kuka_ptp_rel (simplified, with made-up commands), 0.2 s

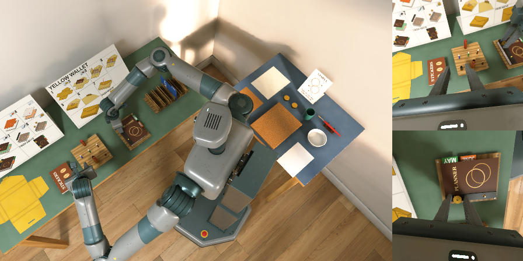R joints 92 7 -111 84 -86 69 -163, 614 39 52, 0 0 -100, -86 51 0, 34. L joints 24 54 -9 130 -119 86 17, 579 337 186, 58 -27 -77, -42 -91 0, 44. Torso joints 691. Base. Camera -71 398 1628, 19 -34 -92, -84 -54 3

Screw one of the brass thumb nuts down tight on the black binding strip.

R: GRIP(0.5)
